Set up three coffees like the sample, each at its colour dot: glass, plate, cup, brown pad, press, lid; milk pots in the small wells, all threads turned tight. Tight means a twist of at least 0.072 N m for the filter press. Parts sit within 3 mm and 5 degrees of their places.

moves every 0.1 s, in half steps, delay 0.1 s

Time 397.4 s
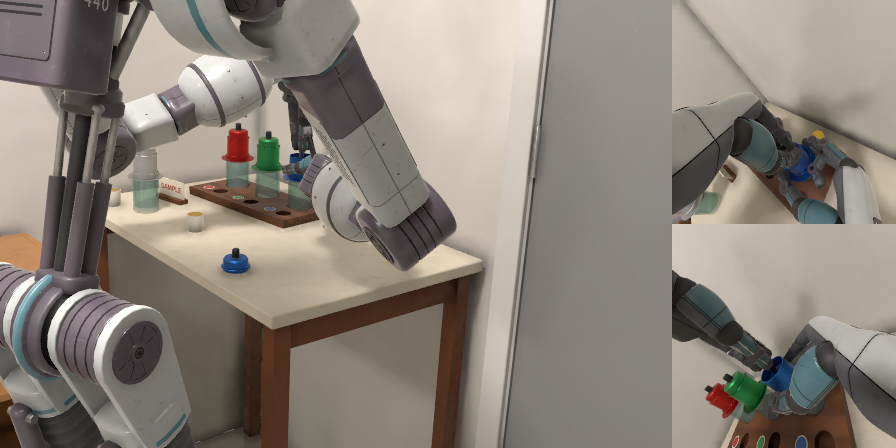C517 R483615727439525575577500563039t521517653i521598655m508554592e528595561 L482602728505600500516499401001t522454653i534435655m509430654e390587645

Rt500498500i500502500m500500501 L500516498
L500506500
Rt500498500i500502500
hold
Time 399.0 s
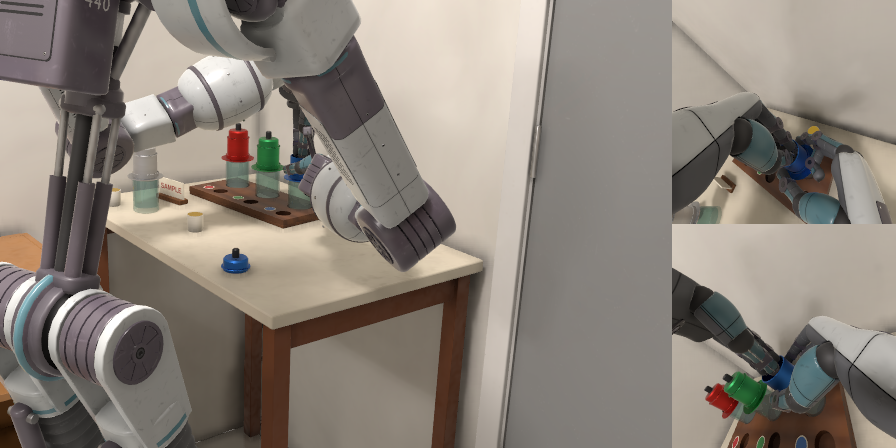C517 R483615727439525575577500563033t521519653i522591655m508554593e528595561 L483605728499600500495500400000t521453653i534436655m508430654e388587646

Rt500509499i500492498m500500497 L493506503498614498500m500507497
Rt501514498i501487497m500499496 L495506503499608496500
R502502502t501514498i502486497 L499506504497602495500
Rt501514498i502485497m500500496 L499506504496596497500
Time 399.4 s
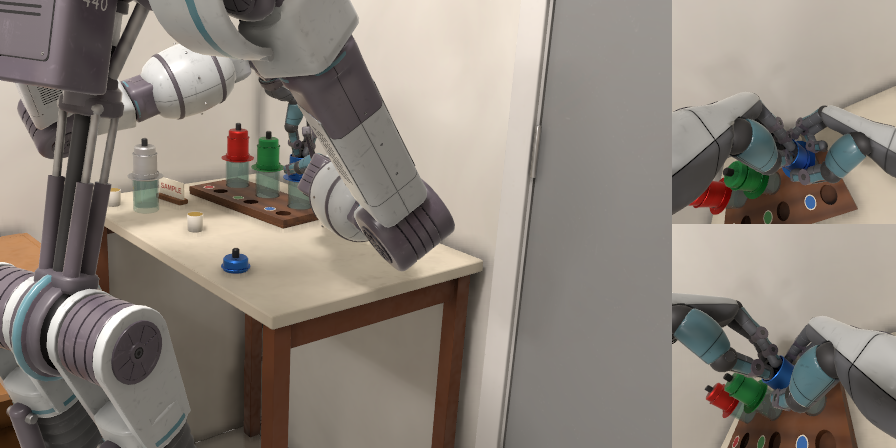C517 R482615727439525575577500563030t521522653i522590654m509554590e528595561 L482605728499600501427500431000t521453653i534436654m509430654e370580651

Rm500500496 L499506504496594497500
R500504502m500500496 L499506504496596497500e517448542
Rm500500496 L501506504496598497500e525424555
L501506504498598500500e547422555
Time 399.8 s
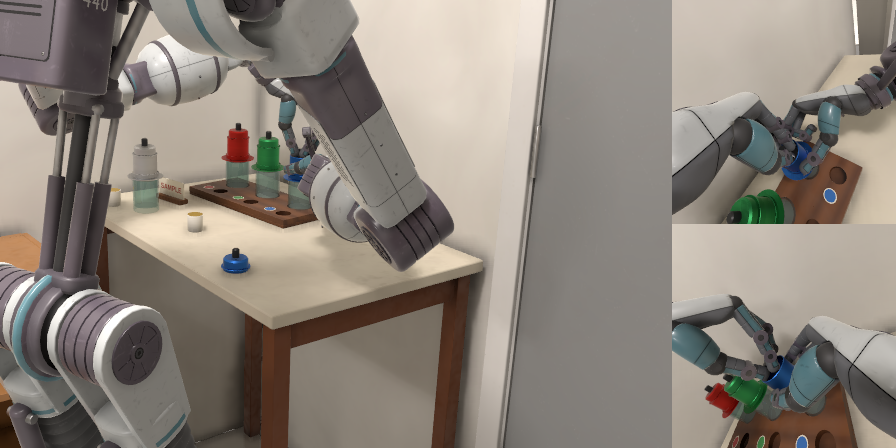C517 R482616727439525575577500563029t522522653i522590654m509554585e527595561 L482605729500600501400500499000t521453653i534436654m509430654e370566662

R500504502t500514498m500500496 L501506506498600500500
L501506504496604499500
R502506500m500501497 L503506505496610501500
L505506505498612502500
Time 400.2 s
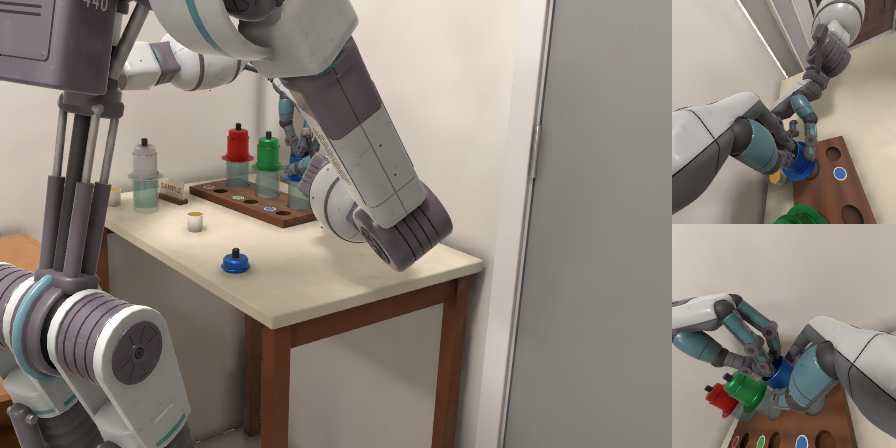C517 R482616727439525575577500563029t522522653i522589654m509554581e527596561 L481605729501600500418501557000t522453653i534436654m509430654e382557668

L506506503500612502500
Rt499514498i502486498m500501499 L504504503500582502500
L504504503499540504500
hold
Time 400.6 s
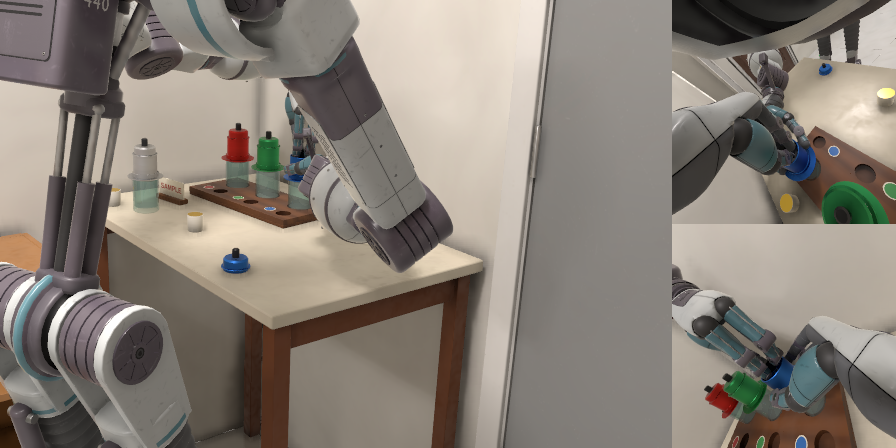C517 R483616727439525575577500563030t523522653i523589654m509555579e527596561 L482605729501600500469501595000t522453653i534436654m509430654e408544671

L500504502
hold
Lt501487496i498506498
L502504498t500494499i499503499m500503499
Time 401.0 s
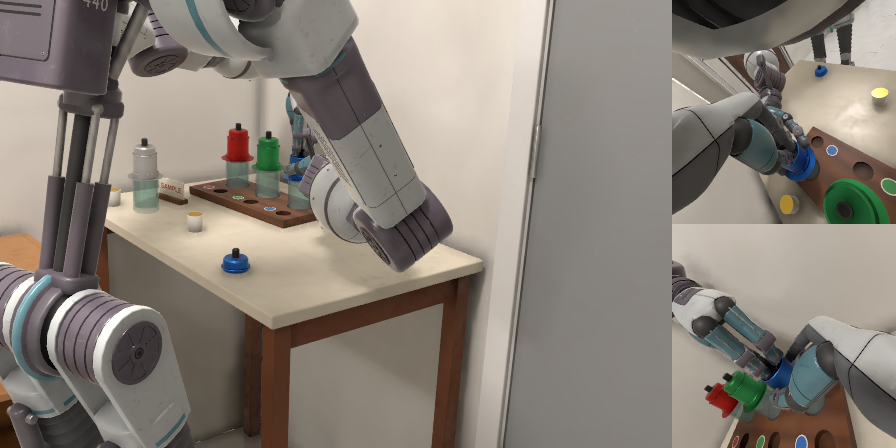C517 R482616727439525575577500563030t523522653i523590655m509556579e527596561 L482605729500600500470500595000t522453653i534436654m509430654e411543671

L503502496t500501500i500500499m500499500
R500504502 L505502497i500499500
L505498497
L505494497500470500500t500500499i500498500m500498500
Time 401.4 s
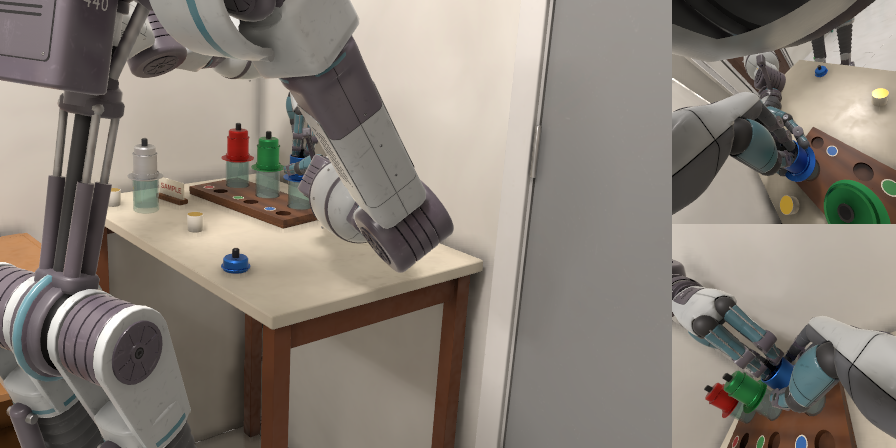C517 R483616727439525575577500563030t523522653i523589655m509556579e527596561 L482605729500600500470500595003t521456653i534435655m509429654e410543671

L502492498500428500500t500501500i500497500m500497500e400544500
L498490502500398500500t500503499i500493500m500495500
L494490501500388498500t500503500i501489500
L496494499501388496500t500504500i499492500m500498501
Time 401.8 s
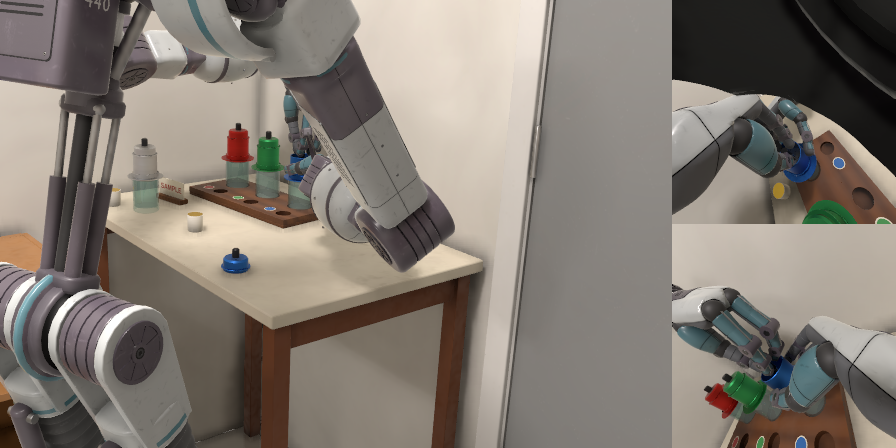C517 R483616728439525575577500563030t522522653i523589655m509556579e527596561 L482603729498600500428499569011t521459653i534430655m509425654e395550671

L498498498501392496500t500501500i499496500
L502498498501396496500t500499500i499500500e413572452
L502500498503398496500e457600433
L500504498503400496500e478598431
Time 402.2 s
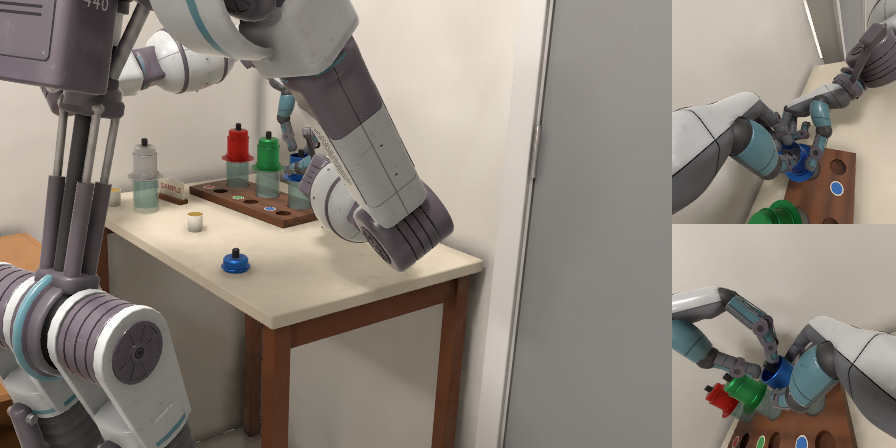C517 R482616728439525575577500563030t522522653i523589655m509556579e527595561 L482603729499600499400499502016t521460653i534424654m509424655e373562665

L500502500502400498500
L500498502502400500500
L502500500504400501500e515546462
L502504498504394501500
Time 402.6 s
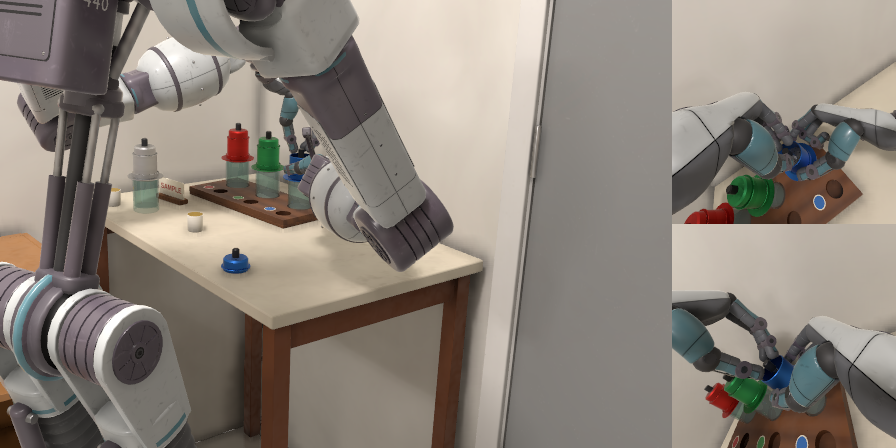C517 R482616728439525575577500563030t522522653i523590655m509556579e527595561 L481603729500600498422499438015t521459653i534425654m509424655e369577654

L504504499504388501500
L504504499504382503500
L504506501504382503500
L504502499504414503500
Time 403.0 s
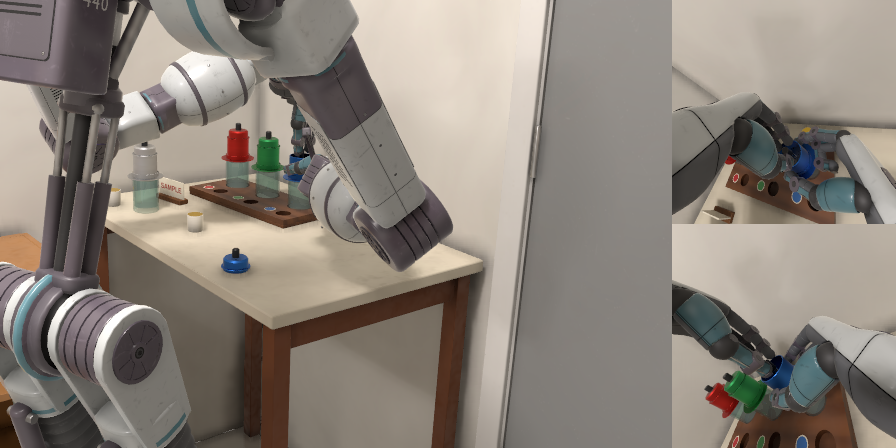C517 R482616728439525575577500563030t522522653i523590655m509556579e527595561 L482604729501600499498499400015t521459653i534425654m509424655e387588645

hold
L498500500501490504500
hold
L500502502
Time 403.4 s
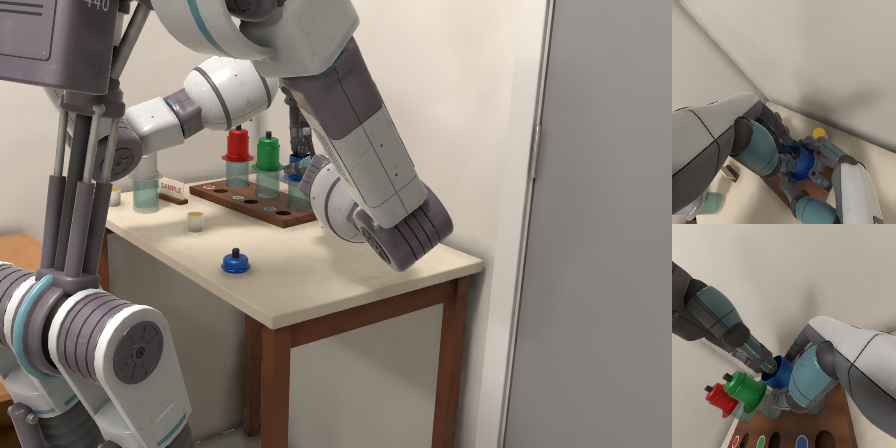C517 R482616728439525575577500563030t522522653i523589655m509556579e527595561 L482604728500600500516500401015t521459653i534425654m509424655e393588644

Lt500498500i500502500m500503500
L502504500t500495500i500504500m500505500
L498506500i500504500m500506500
L498508500t500496500i500505500m500506500
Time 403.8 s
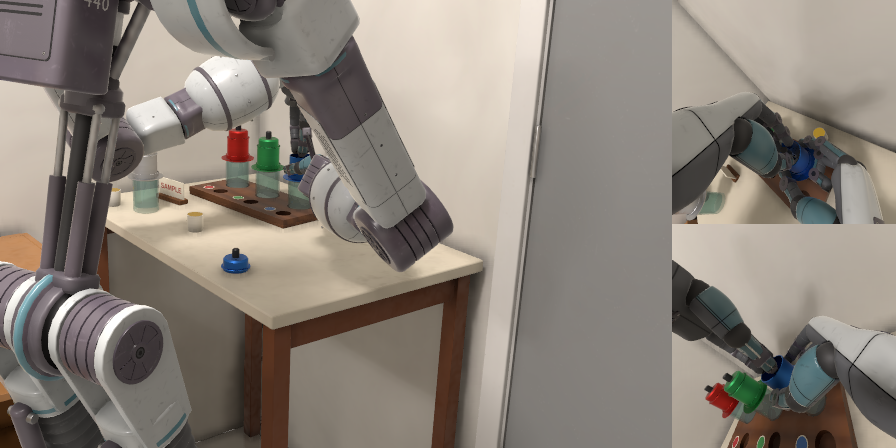C517 R482616728439525575577500563030t522522653i523589655m509556579e527595561 L482604728500600500515500401009t521457653i534427654m509428655e393588644

L498506500t500496500i500505500m500506500
Rt498514498 Lt500499499i500500499m500501499
L500504498t501493498i499502499m500502498
Lt501488496i498504498m500504497
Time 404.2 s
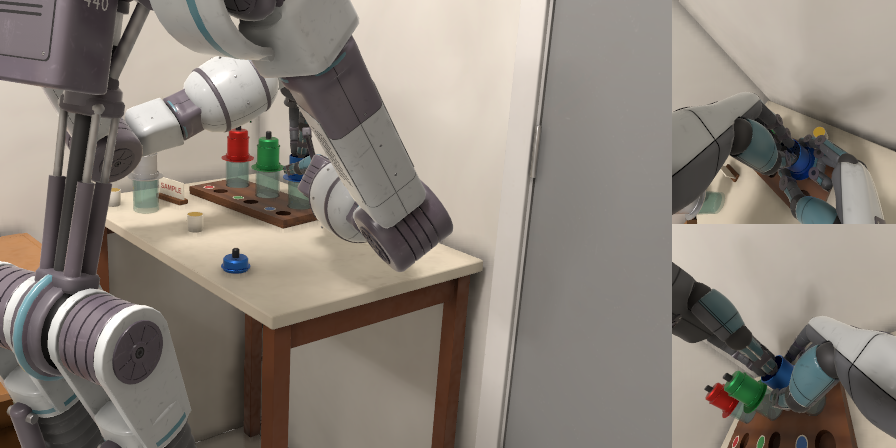C517 R482616728439525575577500563030t522522653i523589655m509556579e527595561 L482605728500600500515500401004t521454653i534429654m509431655e393589644

L500502498500518500500t501487496i498507498m500506497e476498508
L500504500498562500500i498508497
L498504502498600500500
L495504503498618498500
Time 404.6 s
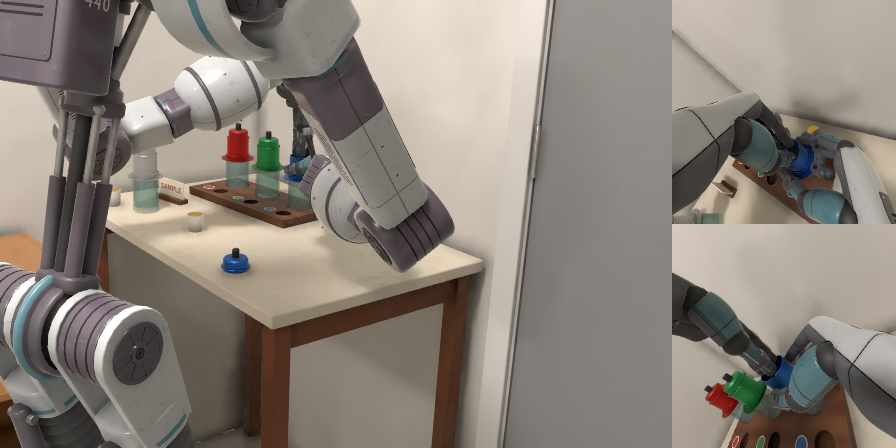C517 R483616727439525575577500563030t522522653i523589655m509556579e527596561 L482605728498600500479499402002t521452653i533429654m509432654e382587646

L495504503498616498500
L497504504496610497500
L499504504496604497500
L501504504497598495500
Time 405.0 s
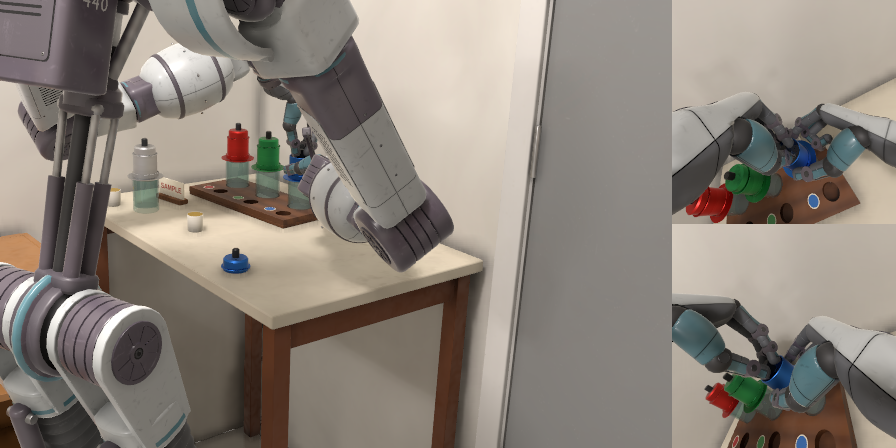C517 R482616727439525575577500563030t522522653i523589655m509556579e527596561 L481605728498600501422499437002t521453653i533429654m509432654e370581651

L501504504497596495500
L502504502496596497500e526440547
L503504505496600499500e536416561
L503504507496602499500
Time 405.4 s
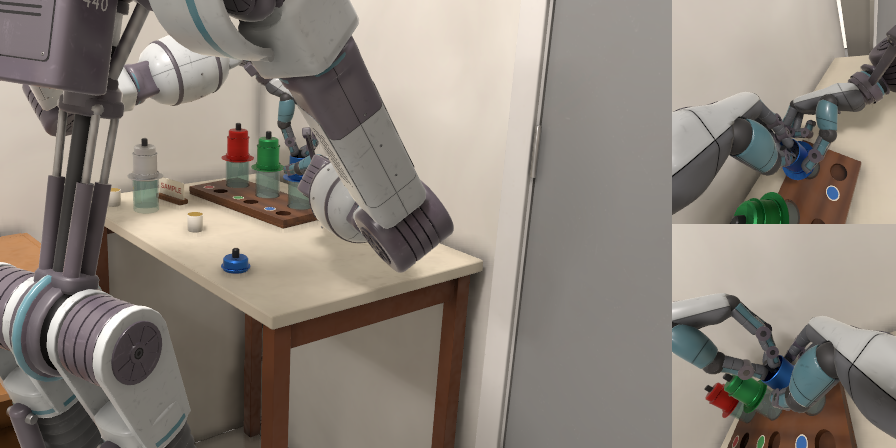C517 R482616727439525575577500563030t522522653i523589655m509556579e527596561 L481605729500600501400500499002t521453653i533429654m509432654e370571659

L503504507496604499500e595432546
L504504503498608500500
L506504503498612502500
L506504503497612504500
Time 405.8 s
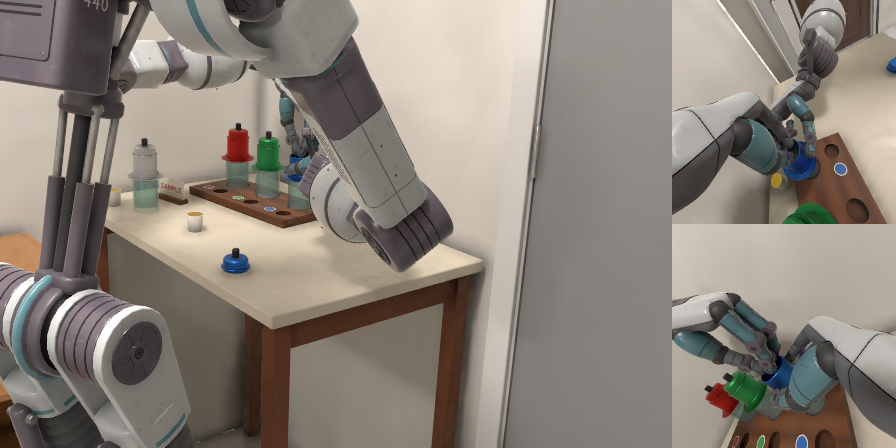C517 R482616727439525575577500563030t522522653i523589655m509556579e527596561 L481605729501600501425500566002t521453653i533429654m509432654e386556669

L506504503499596504500
L504502501499556504500
hold
hold
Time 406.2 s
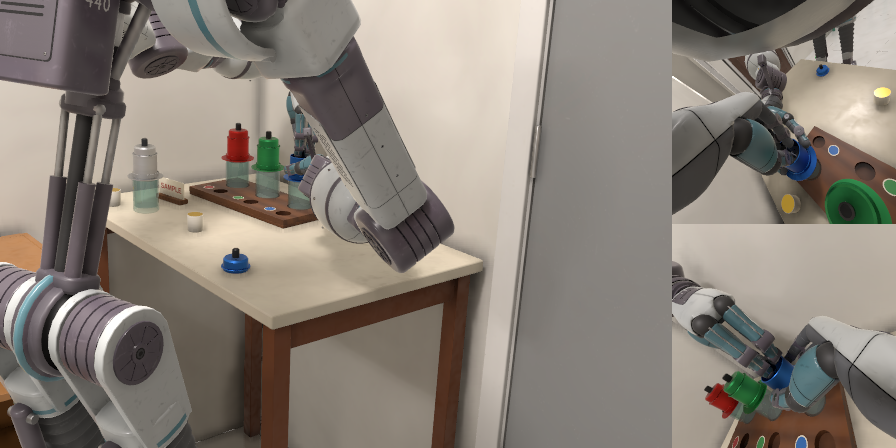C517 R483616727439525575577500563030t522522653i523589655m509556579e527596561 L482605729501600500470501595002t521453653i533429654m509432654e410544671

hold
hold
L502502500500500500500
Lt501494498i500504499m500502499
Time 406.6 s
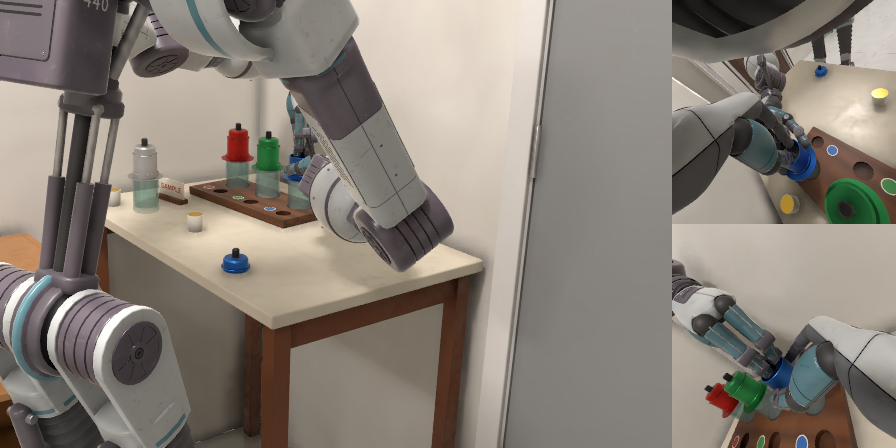C517 R482616727439525575577500563030t522522653i523589655m509556579e527596561 L482605729500600500470500595002t521453653i533429654m509432654e411543671

L499504496t500499500i500501500m500501500
L499502494t500501500i500499500m500499500
L501500496
L500496498500478500500t500500499i500498500m500498500
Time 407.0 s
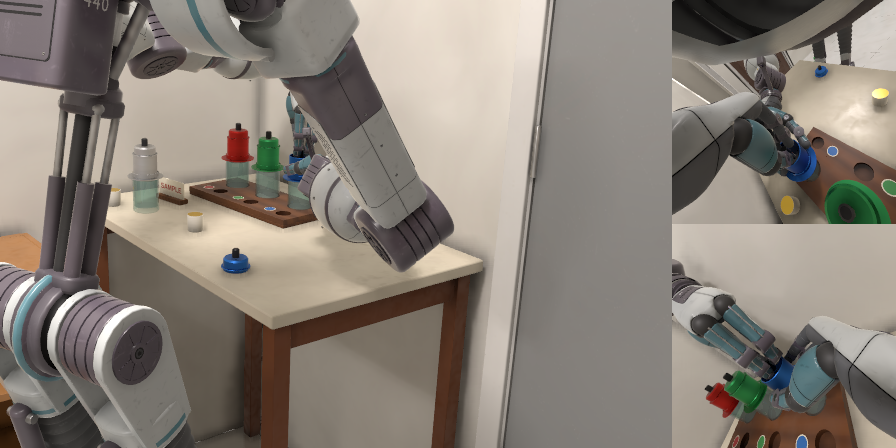C517 R482616727439525575577500563030t522521653i523589655m509556579e527596561 L482605729500600500470500595005t521456653i534429654m509432654e410544671

L500494498500436502500i500498500m500498500e415540499
L496494499500402500500t500501499i500497500m500496500
L494494501500390498500i500498500m500497500
L496496499500388498500i500499500
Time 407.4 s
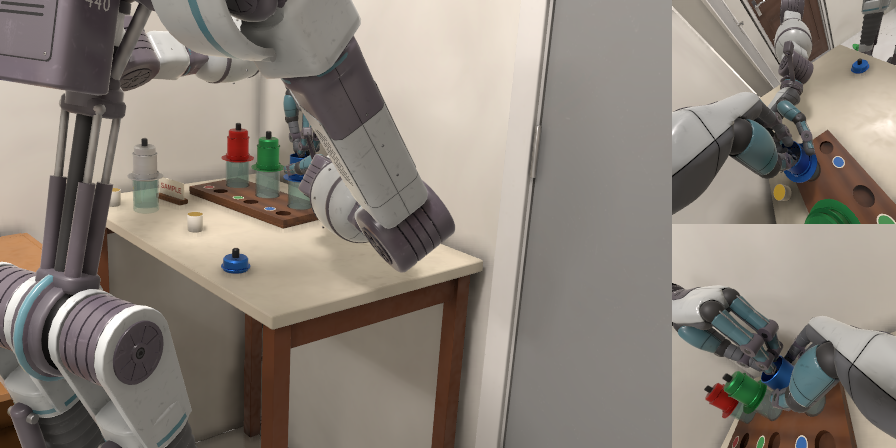C517 R482616728439525575577500563030t522522653i523589655m509556579e527595561 L482604729498600500424499565011t521458653i534426654m509428654e390554670

L500498498500390498500m500499500
L503498496501394496500m500497500e405570452
L502498498503398496500t500501501e449598432
L498500500503400496500i500499500m500498501e477602427
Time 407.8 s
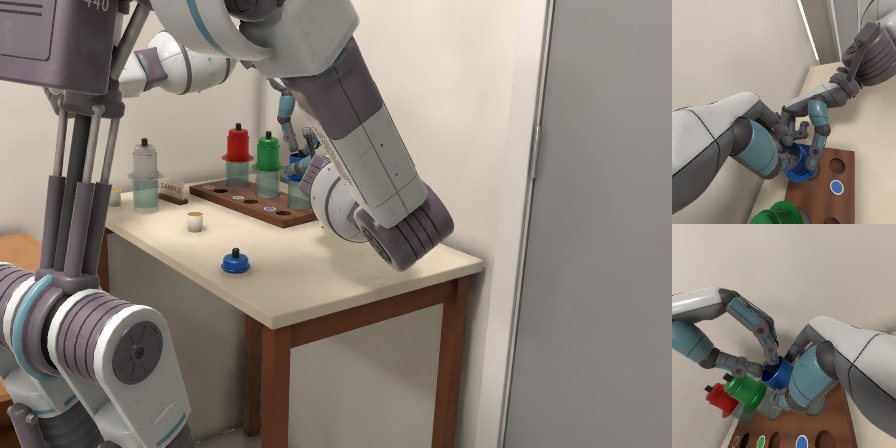C517 R482616728439525575577500563030t522521653i523589655m509556579e527595561 L482603729498600499400499506012t521458652i534426654m509426654e374563664

L498502500502400498500
L500500502502400498500
L502500500502400498500
L502504498502396500500e538550460
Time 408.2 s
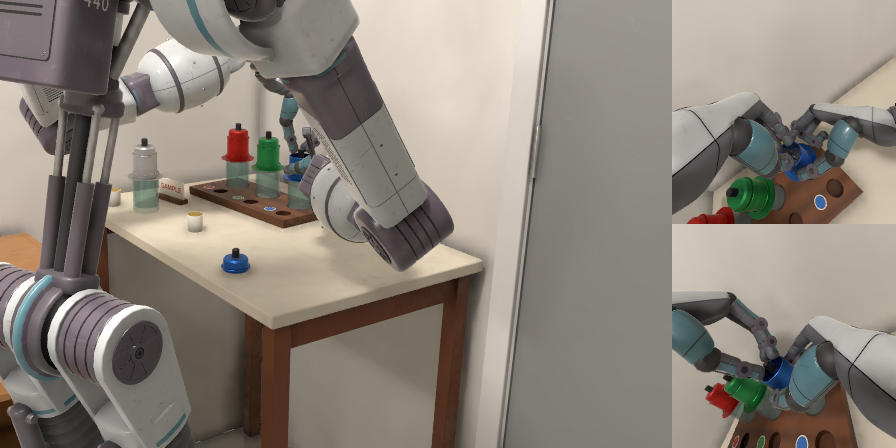C517 R482616728439525575577500563030t522522653i523589655m509556579e527595561 L481603729500600499419499441014t521459653i534425654m509425655e371578653

L502502498504388503500
L502504498504382503500
L504504501504378503500
L504502501504406503500
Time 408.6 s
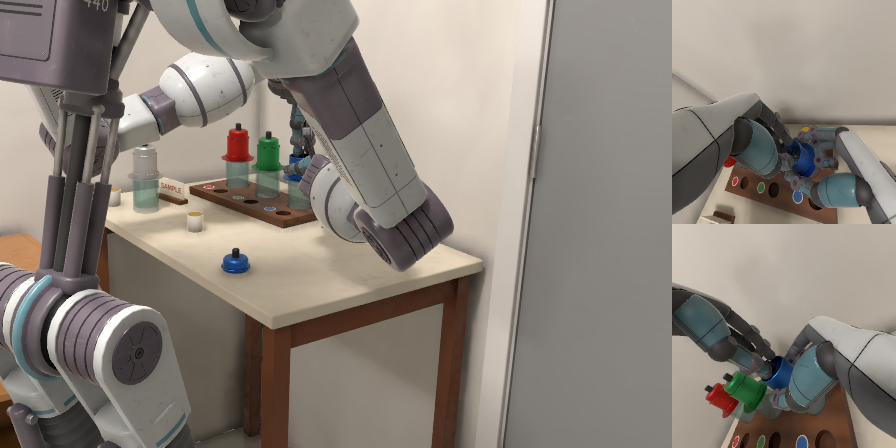C517 R482616728439525575577500563030t522522653i523589655m509556579e527596561 L481604728501600499483499401014t521459653i534425654m509425655e382588645

L504500501504450503500
hold
hold
hold
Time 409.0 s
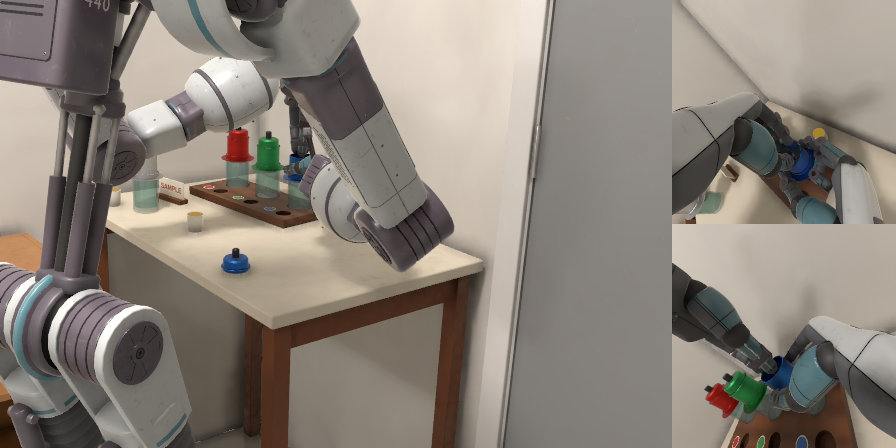C517 R482616728439525575577500563030t522522653i523589655m509556579e527596561 L482604728501600500516500401014t521459653i534425654m509425655e394590642

L500502500500500502500
Lt500499500i500499500m500501500
L500504500t500496500i500503500m500504500
L500506500t500495500i500504500m500506500
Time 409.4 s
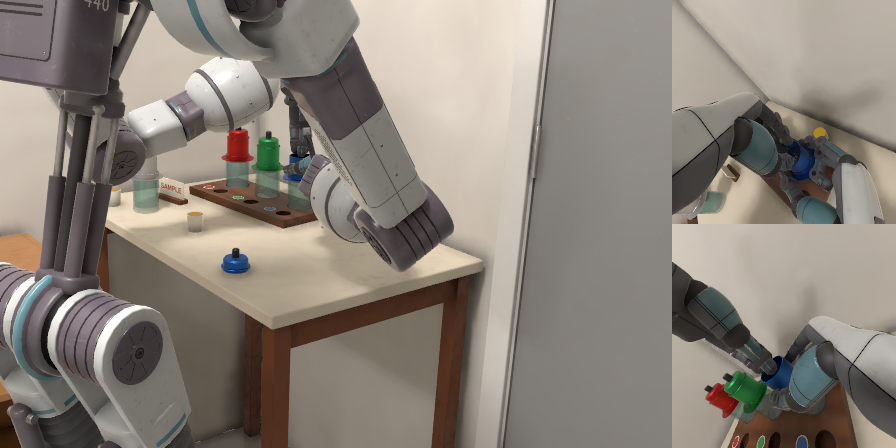C517 R482616728439525575577500563030t522521653i523589655m509556579e527596561 L482604728500600500516500401013t521458653i534424654m509425655e394590643

L500508500t500495500m500506500
L500506500t500495500i500504500m500506500
Lt500500499i500502500m500500499
L500504500t501494498m500503498
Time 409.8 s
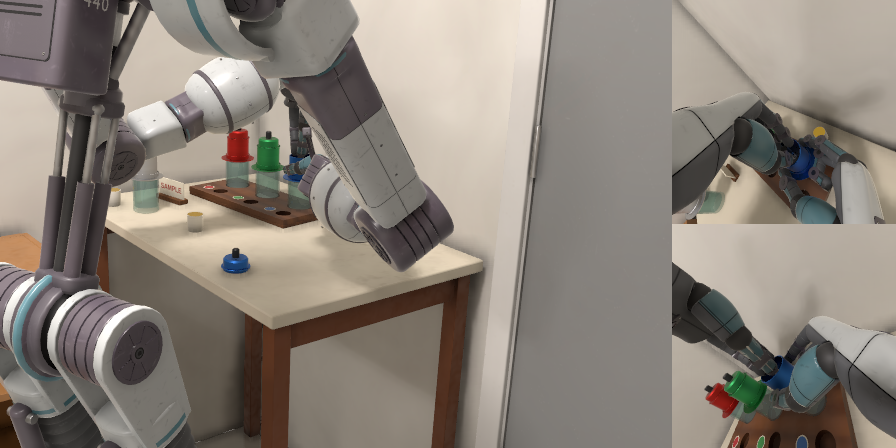C517 R482616728439525575577500563030t522522653i523589655m509556579e527596561 L482605728500600500516500401005t521455654i534428655m509431656e394590642

L500506498t501489496i499503498m499505497
Lt501487496i499504498m499506497
L500504500500530500500t501490497m499505498e464496508
L500502502498576500500t501490497i499506498
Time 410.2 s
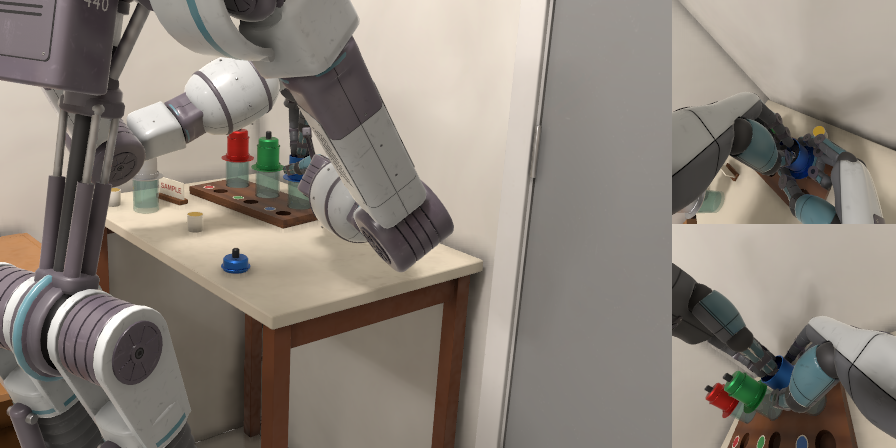C517 R482616728439525575577500563030t522522653i523589655m509556579e527596561 L482605728500600500515500401002t521452652i534428654m509432654e394590642

L495502503498610500500t501490497i498507498m500505498
L495502503498618498500t501489496
L497502504499614496500
L499504504497608495500
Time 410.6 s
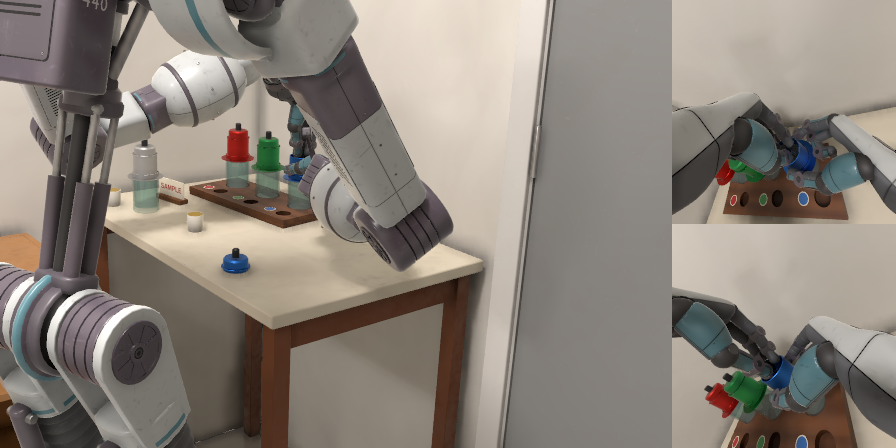C517 R482616727439525575577500563030t522522653i523589655m509556579e527595561 L481605728498600500438499422001t522451652i533428654m509433654e374584648

L499504504496602497500
L501504506496600497500
L501504504496600497500
L503504505496600497500e531436552
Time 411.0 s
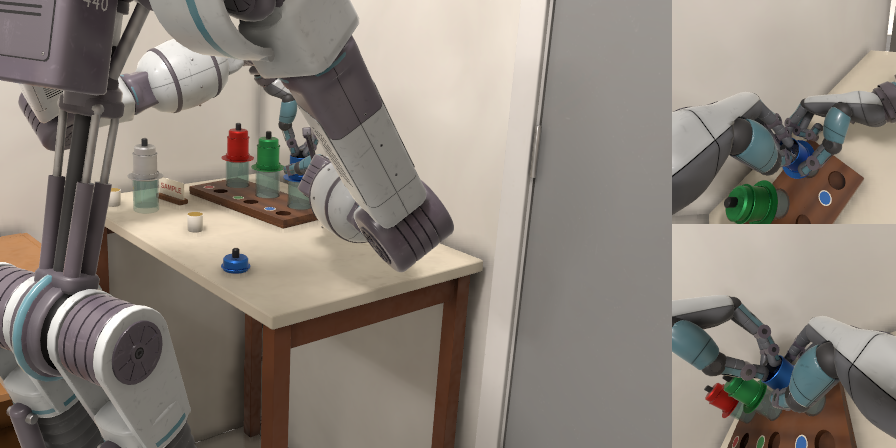C517 R483616727439525575577500563030t522522653i523589655m509556579e527595561 L481605729499600501404499472001t522452652i533428654m509433653e370577654

L503504505496602499500
L503504507496604499500
L505504505496606499500
L506504503498610500500i499507497m500502499
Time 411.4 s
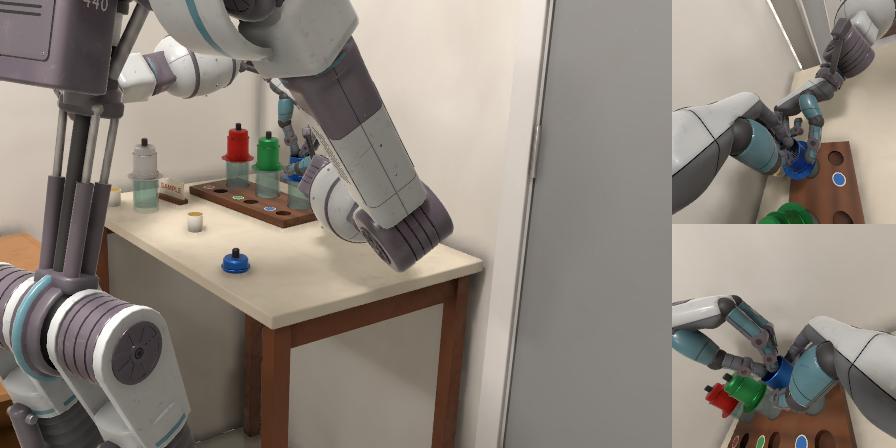C517 R482616727439525575577500563030t522522653i523589655m509556579e527596561 L481605729500600500409500541000t522452652i533428654m509434653e380564664

L506504503500612502500
L506504503500612502500
L504502501497582504500
L502500500497540504500t499489497
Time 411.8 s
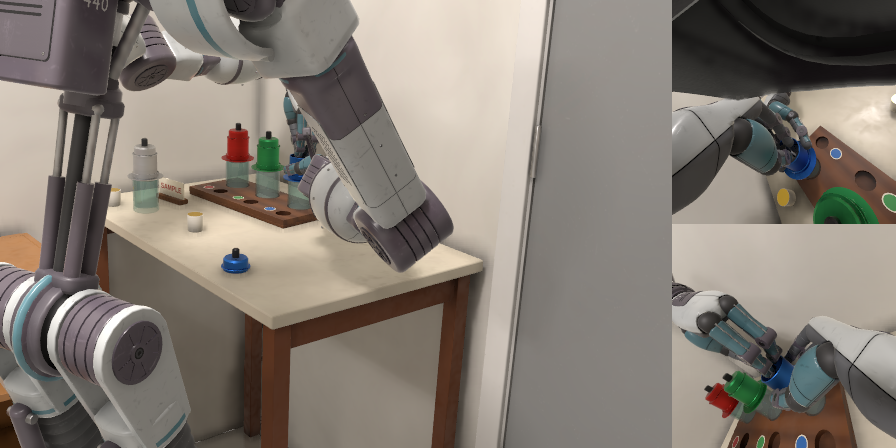C517 R482616727439525575577500563030t522522653i523589655m509556579e527596561 L482605730502600500462500592000t522452652i534429654m509433653e405549670

hold
hold
L500502500
hold
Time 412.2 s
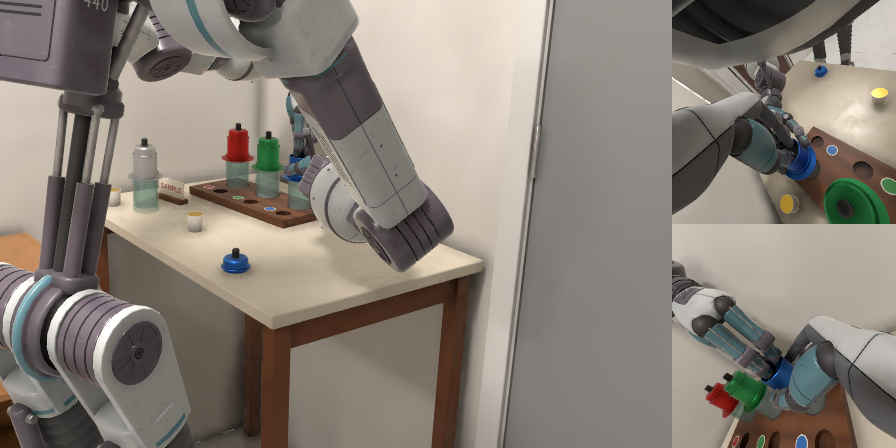C517 R482616727439525575577500563030t522522653i523589655m509556579e527596561 L482605730500600499470501595000t521452653i534429654m509433653e412545670

Lt500491497i499506498m500502499
L501502496t500497499i499502499m500501500
L499502492t500501500i500499500m500499500
L499502492
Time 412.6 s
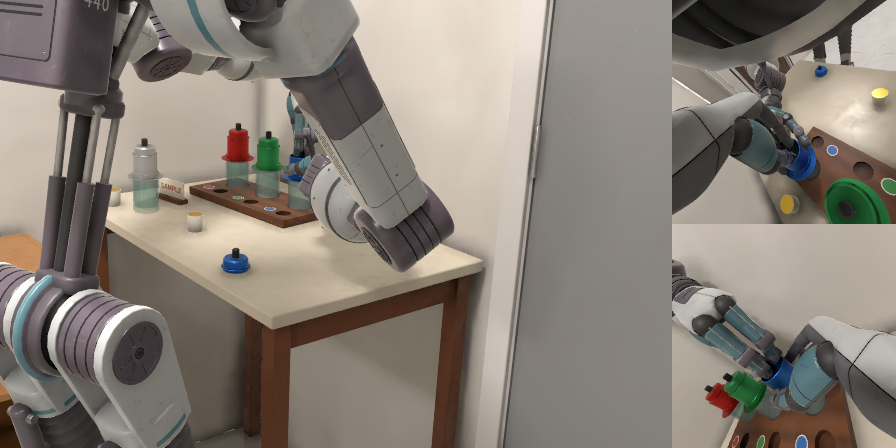C517 R482616727439525575577500563031t522521653i523589655m509556579e527596561 L482605729500600500470500595002t521453653i534428654m509433653e412545670

L501498496500496500500i500499500m500498500
L500496498500462500500t500499499i500498500m500498500
L498494500500420500500t500500499i500497500m500496500e395556495
L494494501500394500500
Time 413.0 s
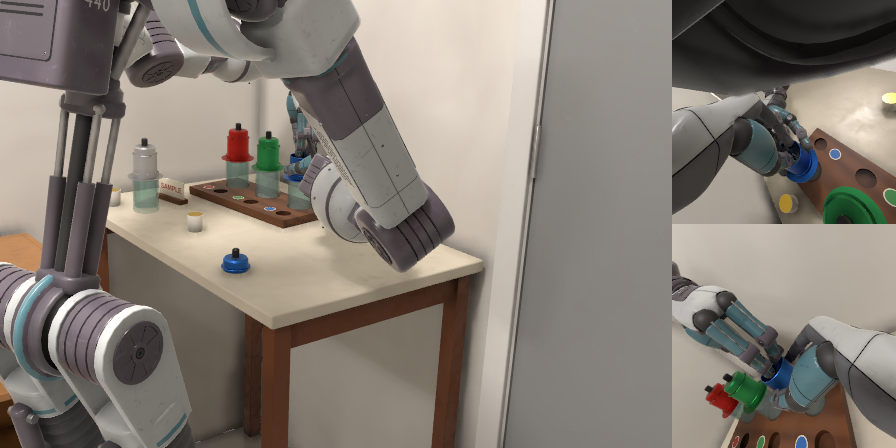C517 R483616727439525575577500563031t522521653i523588655m509556579e527596561 L483605728499600500455500589008t520457653i534427654m509432653e408547670

L494490501500388498500t501498499i500499500
L498494500501388496500t501498499i500501500
L500498498501392496500t501498499i500502500
L502500498501396496500e425580444
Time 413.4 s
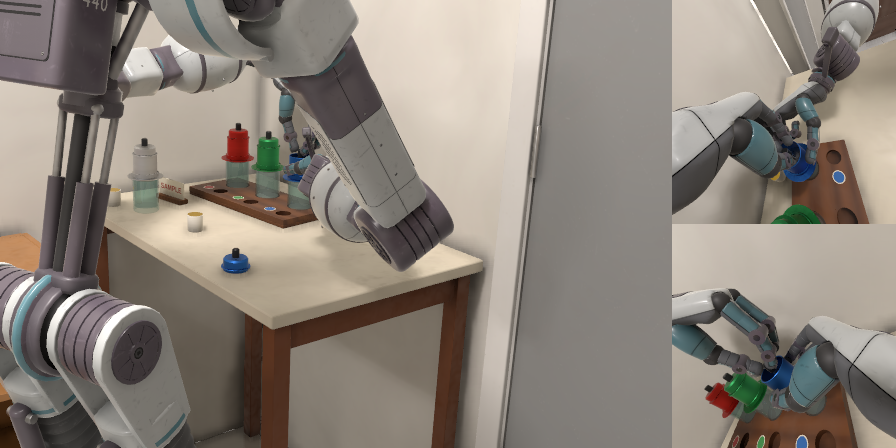C517 R482616728439525575577500563031t522521653i523589655m509556579e527595561 L482603729498600500406498534009t521456652i534425654m509428653e383561666

L500498500503396496500t501499500e461592432
L500500500502396498500
L500498500502396498500e483562446
Rt499516497 L502500500504396499500
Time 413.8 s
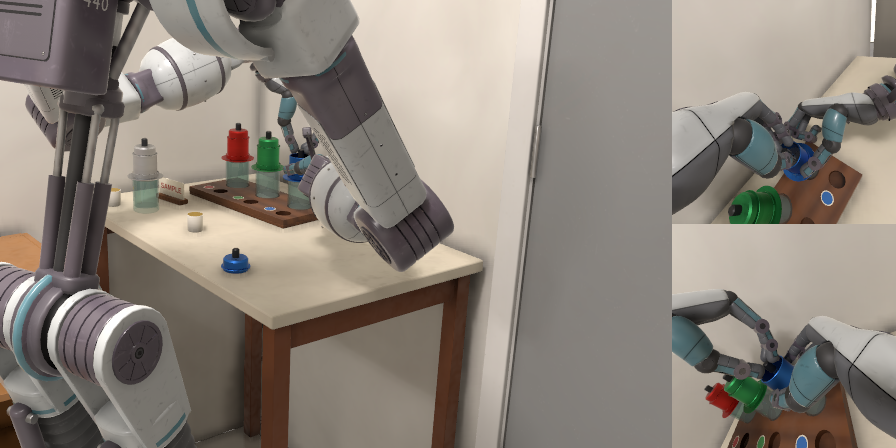C517 R482616728439525575577500563031t522521653i523589655m509556579e527595561 L481603729499600499407499464008t521456652i534427654m509428653e373577655

L502502498504394499500t500502500m500498500
L502502500504390501500t500503501
L502504500502384500500i500499501
L502504500502378502500m500498501
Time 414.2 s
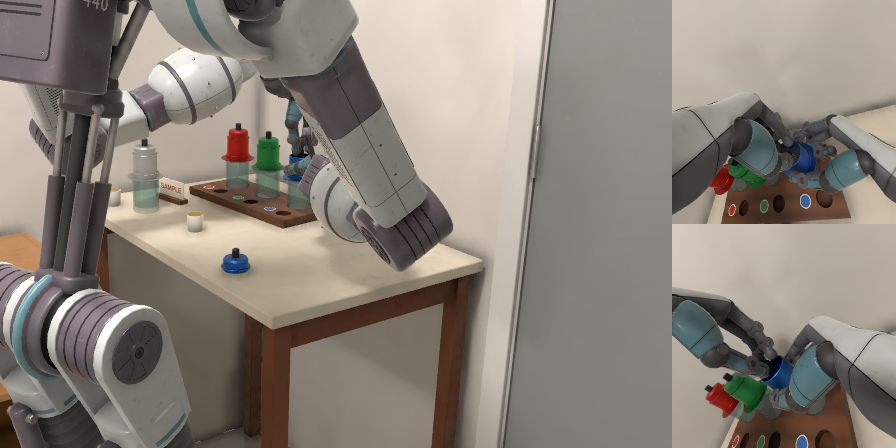C517 R482616728439525575577500563030t522522653i523589655m509556579e527595561 L481604728501600499456499410010t521457653i534427654m509427653e377586646

L502502500504390503500t500501500i500499500
L504500501503432505500t500501500i500499500
L502500500503474505500
hold
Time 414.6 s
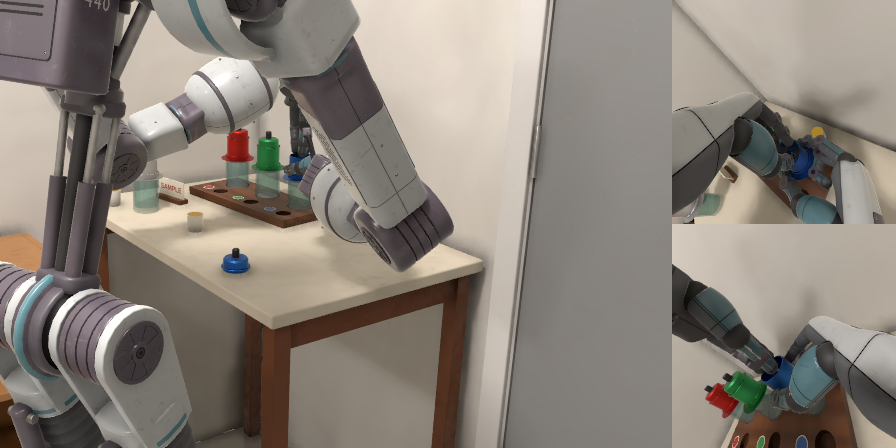C517 R483616728439525575577500563030t522522653i523589655m509556579e527595561 L482604728501600499515499401013t521459653i534425654m509425654e395591641

L498500502
hold
L502500500500500500500
L502502500
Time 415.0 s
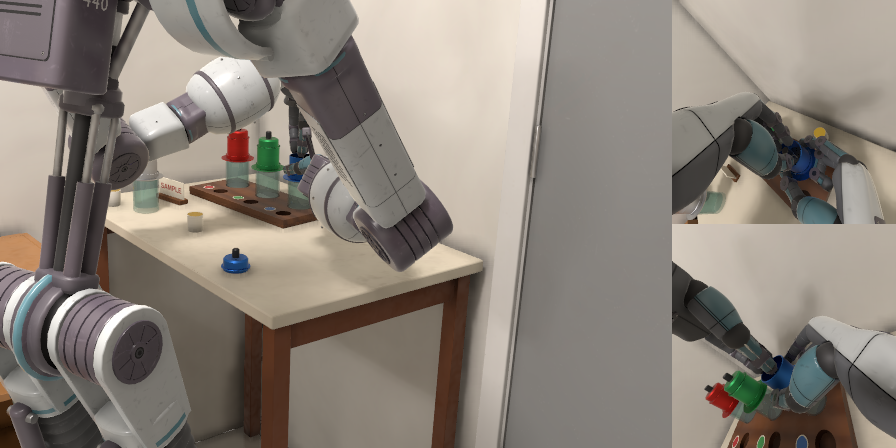C517 R482616728439525575577500563030t522522653i523589655m509556579e527595561 L482604728500600500515500401014t521459653i534425655m509425654e396591641

L502502500
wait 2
L500504500i500501500
L500508500t500497500i500504500m500504500
L500508500t500496500i500505500
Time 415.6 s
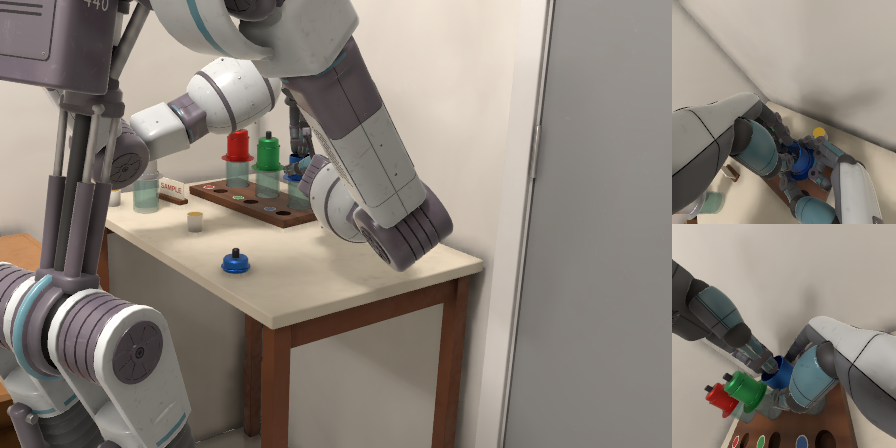C517 R482616728439525575577500563030t522522653i523589655m509556579e527595561 L482604728500600500516500401014t521459653i534425655m509425654e396591641

L500508500i500505500m500505500
Lt500495500i500505500m501500500
L502506498t500496500i499500500
Lt500501500i499502500m500501500
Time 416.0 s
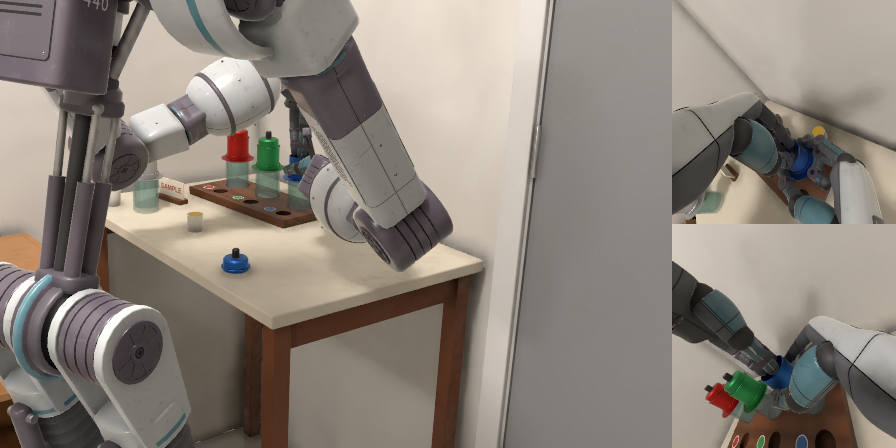C517 R482616728439525575577500563030t522522653i523589655m509556579e527595561 L482605728500600500516500401005t521455653i534430655m509429655e396591640

L500502498500508500500t501497499i499504499m500504499
L500502500500548500500t501492497i499508497m499507497
L498504502498592500500t501487496i498509497m499508497e404488523
L496504501498616500500i498507497
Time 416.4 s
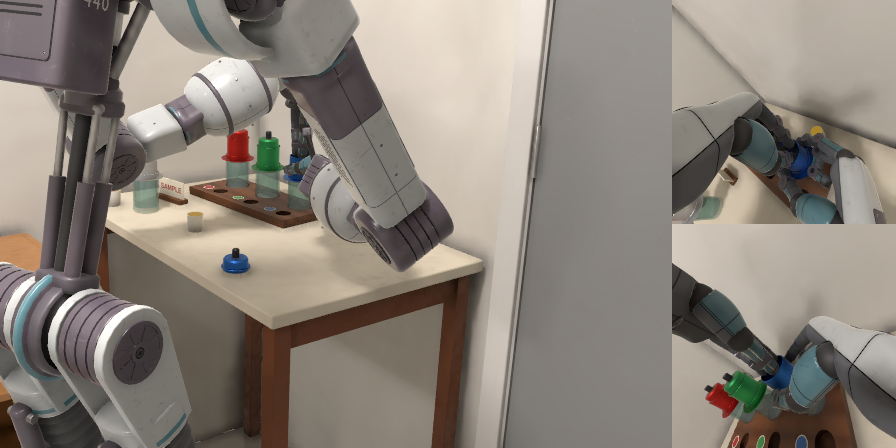C517 R483616727439525575577500563030t522522653i523589655m509556579e527595561 L482605728500600500504500400003t522454653i534431655m509429654e393591641

L493502503498618498500
L497502504498612498500
L499502504496604497500
L499502506496600497500i499507498
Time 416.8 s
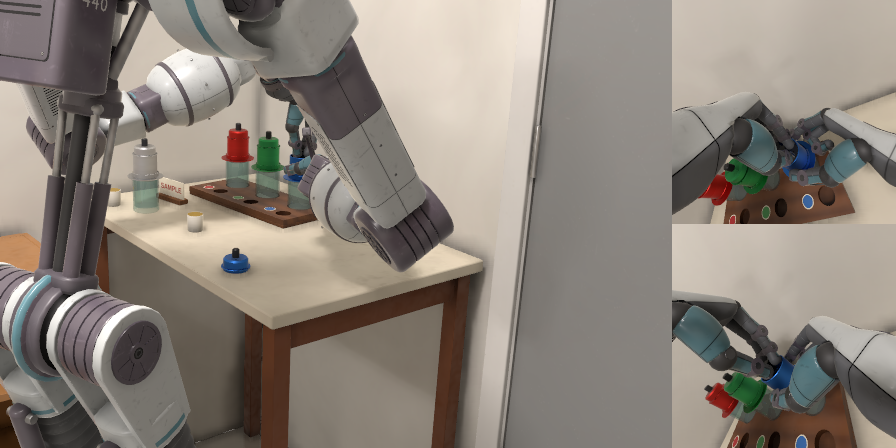C517 R482616727439525575577500563030t522522653i523589655m509556579e527596561 L482605728498600501432499427001t522453653i533432654m508431654e374585648

L499504506497600495500
L499504506496600497500
L501504504496602499500e541432554
L503504507496604499500
